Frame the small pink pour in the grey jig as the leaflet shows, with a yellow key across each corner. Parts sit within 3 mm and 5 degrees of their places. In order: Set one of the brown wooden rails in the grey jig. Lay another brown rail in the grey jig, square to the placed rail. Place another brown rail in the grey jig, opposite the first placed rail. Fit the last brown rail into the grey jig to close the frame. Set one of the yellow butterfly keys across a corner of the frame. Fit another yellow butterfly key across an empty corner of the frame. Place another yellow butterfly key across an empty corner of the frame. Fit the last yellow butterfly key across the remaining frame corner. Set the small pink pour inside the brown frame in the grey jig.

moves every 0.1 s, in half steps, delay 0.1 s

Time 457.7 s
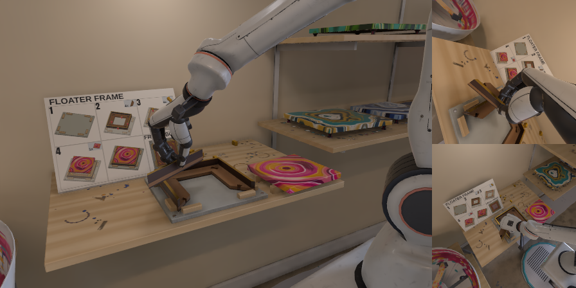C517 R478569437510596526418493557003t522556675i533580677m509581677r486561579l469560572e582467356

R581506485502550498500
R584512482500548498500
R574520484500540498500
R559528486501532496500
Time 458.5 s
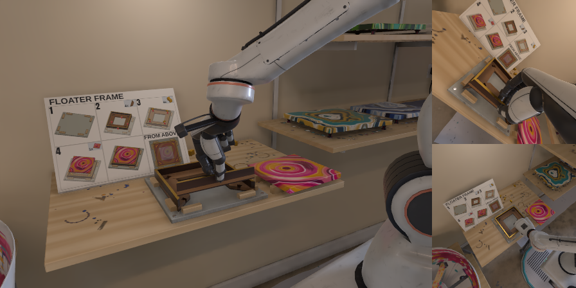C517 R503577431520596518455492589003t522556675i533580677m509581677r486561579l469560572e592467352

Rt502514495
R502498502
hold
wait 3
R502504500504502501500
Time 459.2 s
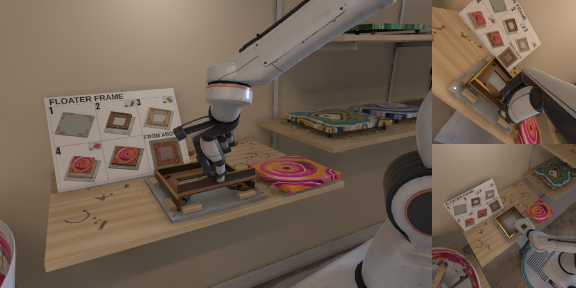C517 R503577431521596518456493589003t522556675i533580677m509581677r486561579l469560572e590467352

R502510500509504503500
R500518500506504501500
R500522500
R500522502
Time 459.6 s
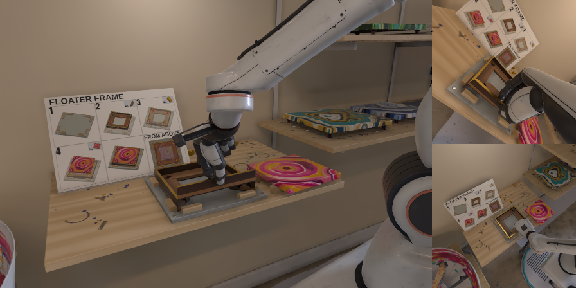C517 R503579431521595522458489590003t522556675i533580677m509581677r486561579l469560572e589467353

R501518504
R501512504
R502510502
R502510500
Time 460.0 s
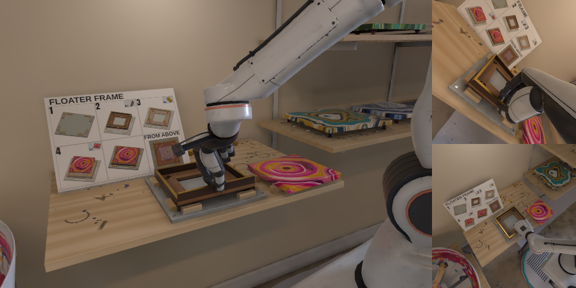C517 R503584432521595521458489590003t522556675i533580677m509581677r486561579l469560572e586467355

R500512500
R500512500
R502512500
hold
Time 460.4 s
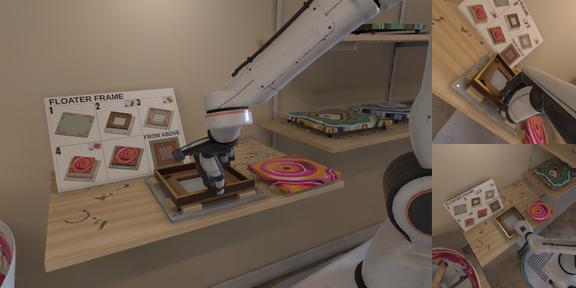C517 R503587432521595521458489590003t522556675i533580677m509581677r486561579l469560572e584467356

hold
hold
R504500497502500500500
R504502497502500498500t502511497i499494498m499494498
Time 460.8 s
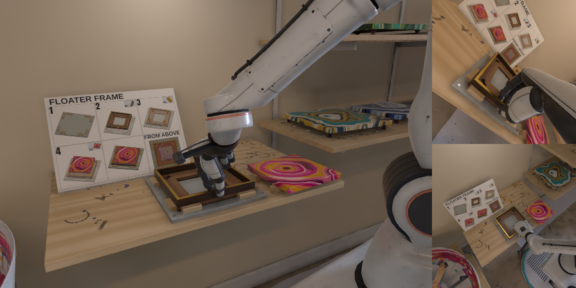C517 R503588432521595522458489590003t522556675i533580677m509581677r486561579l469560572e583467356

R504502499t501504499i500498499m500498499
Rt500499500i500501500m500501500
Rt500499500i500501500m500501500
Rt500498500i500501500m500502500
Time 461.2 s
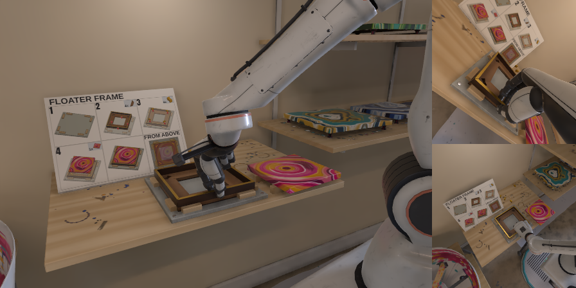C517 R503588432522595522458489590005t522556675i534581678m509582677r486561579l469560572e583467356

Rt500497500i500502500m500502500
R502500500t500493500i500507500m500506500r500499502l500499502
Rt500492501i500508500m500507500r500500505l500500504
Rt499493501i500507500m500504500r500497508l500499505
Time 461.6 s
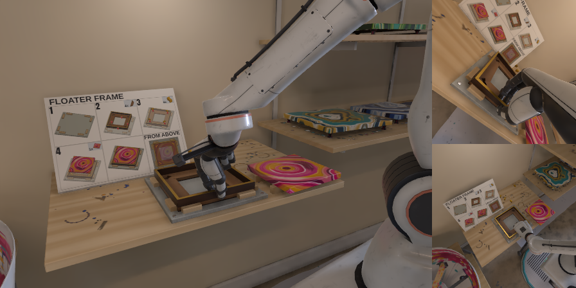C517 R503588432522595522458489590012t522552675i534584678m509586677r486561580l469559573e583467356

Rt499495501i500502500r500499504l501497508
Rr500496506
Rr500498507l501499503
Rr500498505l501500502
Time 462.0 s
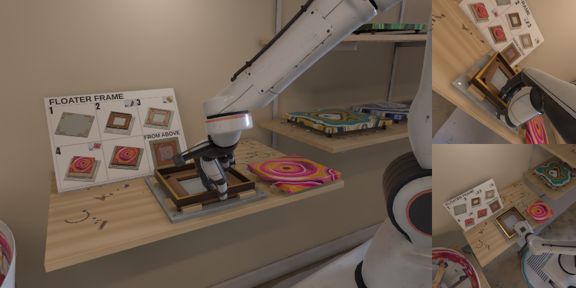C517 R503588432522595522458489590024t521544676i534590678m509590677r486558587l469556581e583467356

Rr500500503l501500502
hold
Rl500499502
hold
R502496500
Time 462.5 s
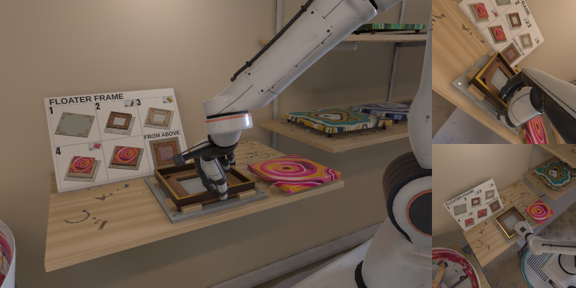C517 R503588432522595522458489590025t521544676i534590678m509590677r486557593l470555584e583467356

R502492500
R502484500
R502476500
R502468500
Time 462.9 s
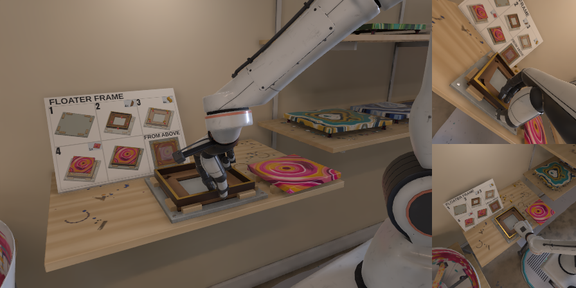C517 R503586432522595522458489590025t521544676i534590678m509590677r486557593l469555585e584467355

R500460500
R500452500
R502444502
R502460502
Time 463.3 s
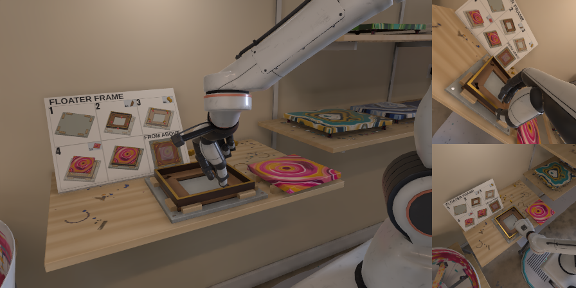C517 R503577431522595522458489590025t521544676i534590678m509590677r486557593l469555585e589467353

R502498500
R502522500
R500516500
hold
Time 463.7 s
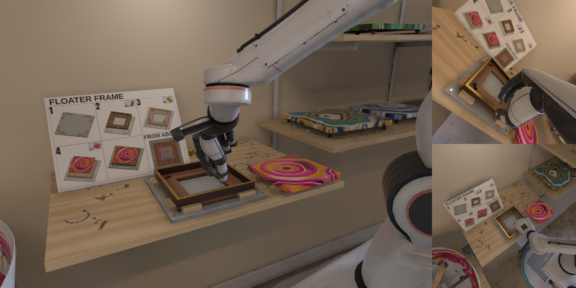C517 R503576432522595522458489590025t521544676i534590678m509590677r486557593l469555585e591467353

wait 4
R502498502
hold
R500500502
hold
hold
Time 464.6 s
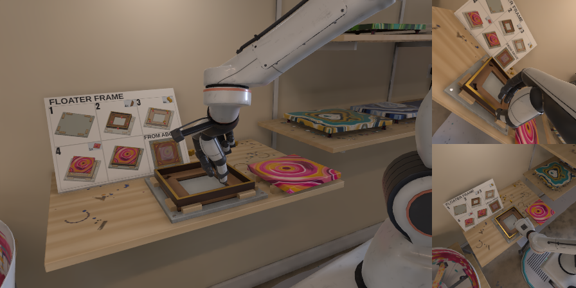C517 R503576432522595522458489590025t521544676i534590678m509590677r486557593l469555585e590467353

hold
B501494500
B503483500
B505470500
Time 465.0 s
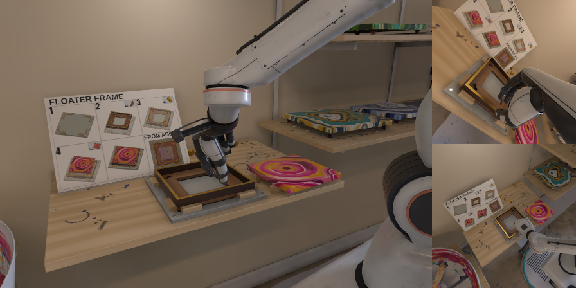C517 R504576433522595523458489590025t521544676i534590678m509590677r486557593l469555585e591467353

B507459500
B508450500
B509443500
B510438500
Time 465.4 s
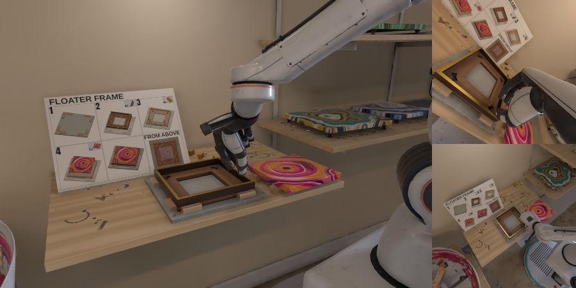C517 R518576446522595522458489590025t521544676i534590678m509590677r486557593l469555585e603467365

B511437500
B511438500
B510441500
B509446500
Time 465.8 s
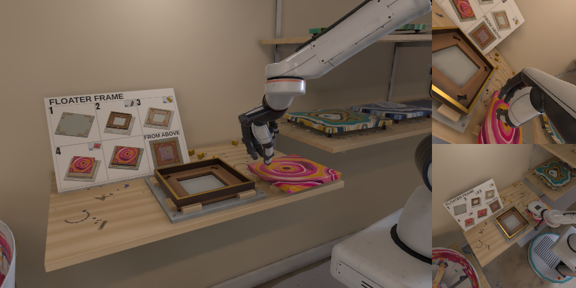C517 R538576465522595522458489590025t521544676i534590678m509590677r486557593l469555585e623467383

R502498500 B507454500
B506464500
B504476500
B502489500
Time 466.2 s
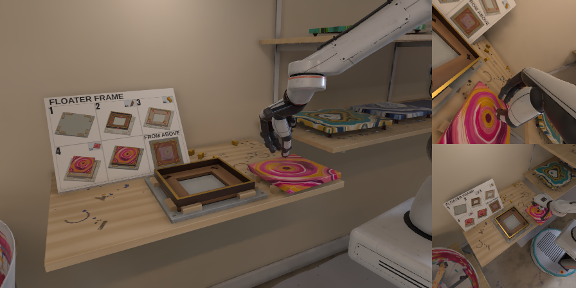C517 R553576478522595522458489590025t521544676i534590678m509590677r486557593l469555585e639467397

hold
hold
hold
hold
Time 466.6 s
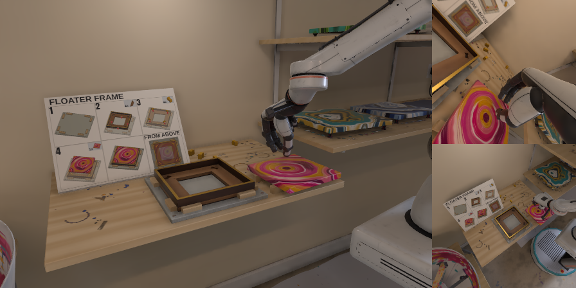C517 R553576478522595522458489590025t521544676i534590678m509590677r486557593l469555585e641467399

Rm500500501
Rt500496501i500505502m500498499
Rt500482503i498521504m499485487
Rt500461503i497540503m498471460
Rt501454500i494547498m499475440
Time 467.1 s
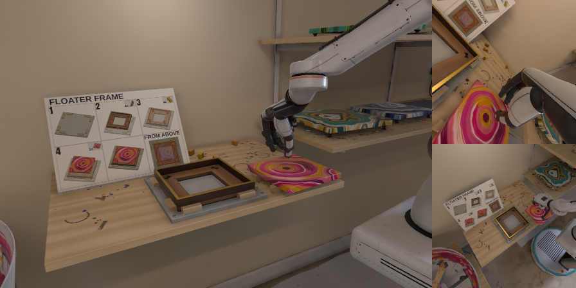C517 R553576478522595522458489590038t521532679i533605681m508579668r486557593l469555585e641467399

Rt501464497i491535495m501490448
Rt500477495i491518495m502500475
Rm501500493
Rm500501496
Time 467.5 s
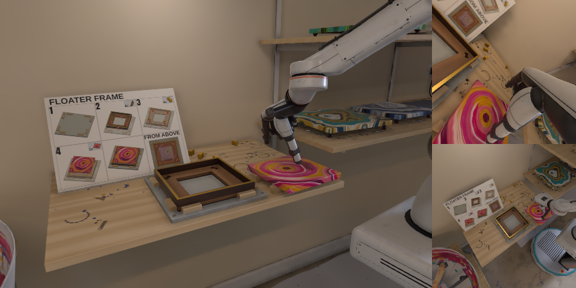C517 R553576478522595522458489590096t522487676i523648677m509561610r486557593l469555585e641467399

Rt500504501i500499500
R501498504t500512502i500494502
R498498511500502500500t500517502i500489502
R496498515500504502500t500513500i500485501
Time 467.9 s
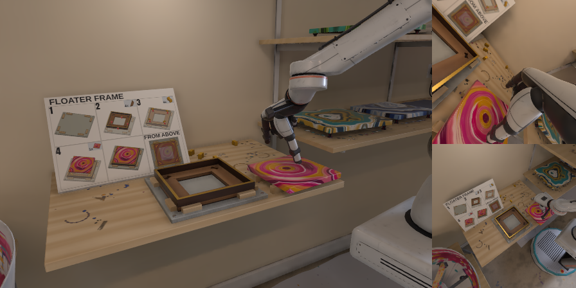C517 R553576479522595522458489590089t521493677i522645677m508562606r486557593l469555585e640467399

R495498519500504502500t500509500i500488500
R492498526500506502500t500509499i500490499
R491498530500508502500t500512500i500489500
R490496536501510504500t500512500i500488500
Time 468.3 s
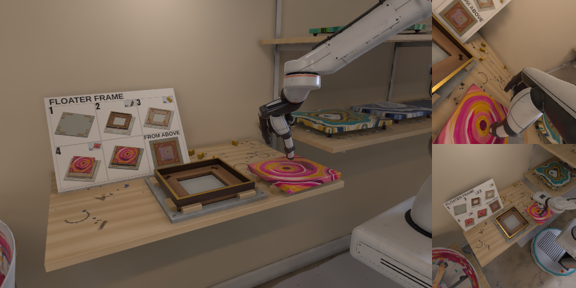C517 R552576484522595521462489592066t521508677i522627678m508562606r486557593l469555585e637467401

R488494540501510504500t500511500i500487500
R485496545501512504500t500509500i500488500
R484496549501516504500t500509500i500488500
R482496554501518506500t500509500i500488500
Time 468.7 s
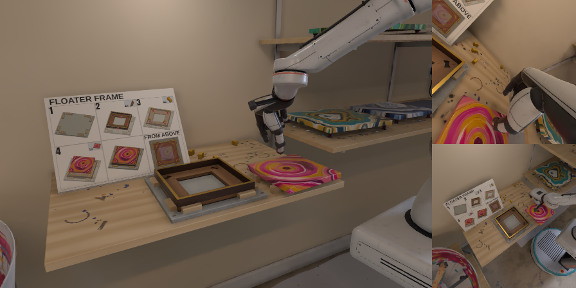C517 R548575493521596518471488595044t521521677i522611678m508562606r486557593l469555585e630467405

R483496555501518506500t500509500i500488500
R483496555501520506500t500510500i500488500
R482498554501520506500t500510500i500488500
R482498554501520508500t500511500i499495500
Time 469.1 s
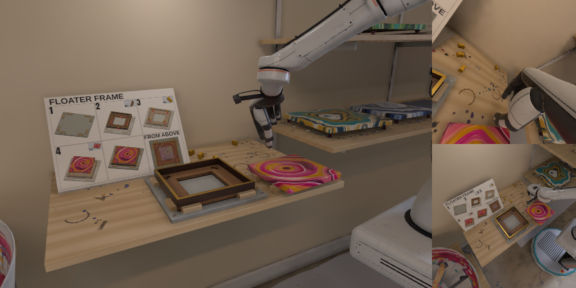C517 R544575505520597514486488598025t521533677i522596678m509562606r486557593l469555585e620468411

R484498553503520508500t500510500i500495500
R485498555503522506500t500502499i500495499m500500499l501500499
R483500555501522506500t500499500i500499500m500500499l501500500
R482502554501522508500t500501499i500498499
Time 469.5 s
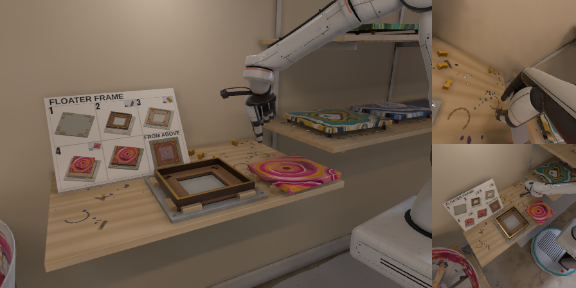C517 R540575516517598511503488599012t522542676i522589678m509562605r486557593l470555584e610471419

R484502553501522508500t501510498i501492498m500500498r500501498l500501498
R484500553501522506500t500502500i500499500m500500501r500501500l500501500
R484502553501520506500t500502500i500498500m499500500
R482504554501520506500t499495501i499504501m499500502l500500501
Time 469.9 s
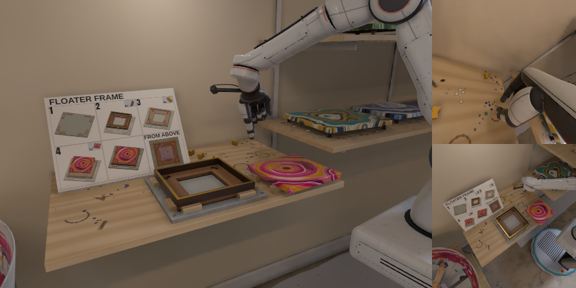C517 R535576528514599508520489597006t522546676i523586677m509562605r486557593l470556584e601477428

R484504553501520508500t500501500i500499500m499500500
R484504553501522508500t500499501i500502501m500500501
R484506553501520506500
R484510553501518506500i500502500
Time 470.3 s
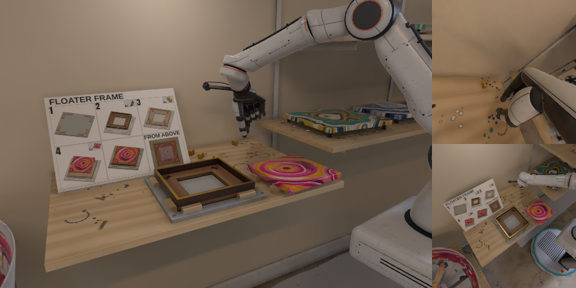C517 R531577540510599506536491593009t522545676i523587678m508562605r486557593l469556584e593484437

R484512551501518506500
R486512549501518506500m499500500
R485512547501516506500
R487514543503512504500
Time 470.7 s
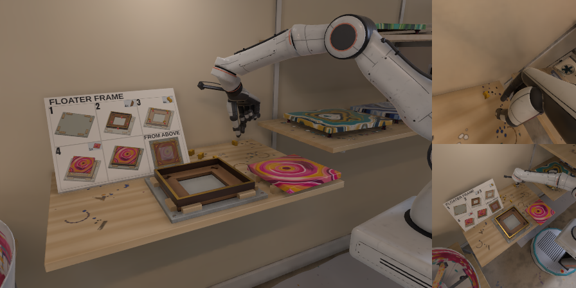C517 R527580551507600504549493587010t522544677i523588678m508562606r486557593l469556584e586495446

R488516538503510504500
R491516532501510504500
R494516527501508504500i501501501m499500500
R495514521500506502500
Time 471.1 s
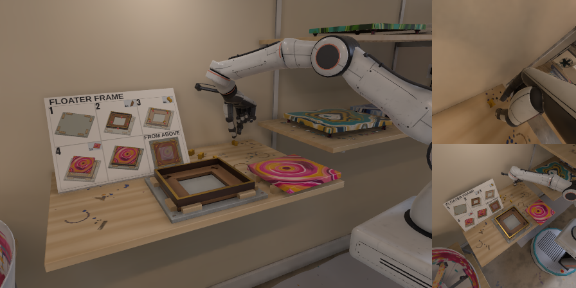C517 R524584559505600503556494583010t522544677i523588678m507562606r486557593l469556584e580506453

R497512517502504502500i501501500m499500499
R498510511i501500500m499500499
R499506508
R499502504m499500500
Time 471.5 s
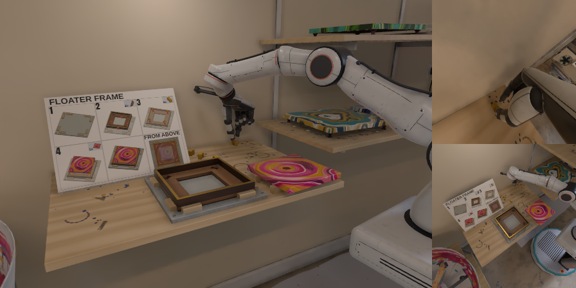C517 R523587562504600504558494581010t522544677i525588678m506562606r486557593l469556584e578512456

hold
hold
Ri501501500m499500500
hold
hold
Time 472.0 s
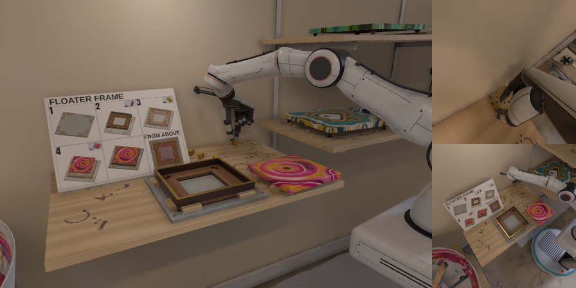C517 R523587563504600504558494581010t522544677i527588678m505562606r486557593l469556584e578513457

Rm499499500
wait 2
R504496497i501501500m499500499
hold
Rm498500499
hold
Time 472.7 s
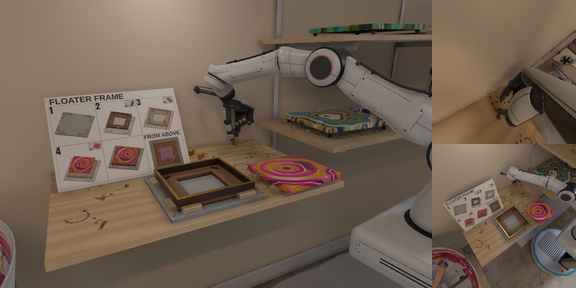C517 R523587563504600504558494581010t522544677i528588678m504562606r486557593l469556584e578513457

Ri501501500
Rt500496500i501504500m499500500
Rt500491500i500510500m498500500
Rt500486499i502515500
Rt500483499i502517500
